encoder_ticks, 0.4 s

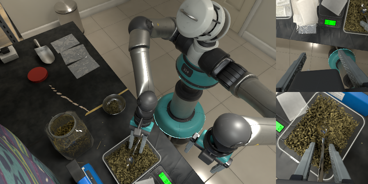R joints 125 -6 -126 82 -66 42 45, 477 148 61, 38 25 -89, 54 -84 0, 34. L joints 142 60 -114 87 114 -113 41, 364 333 225, 0 0 -100, 25 -97 0, 80. Torso joints 22. Camera 606 348 822, -32 -45 -83, -82 57 0
3469,1979,616,2977,1301,2531,2565,34,3658,2730,752,3036,3342,766,2511,80,22

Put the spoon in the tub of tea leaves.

3497,1987,631,2968,1340,2558,2534,60,3659,2731,752,3038,3342,766,2511,80,22
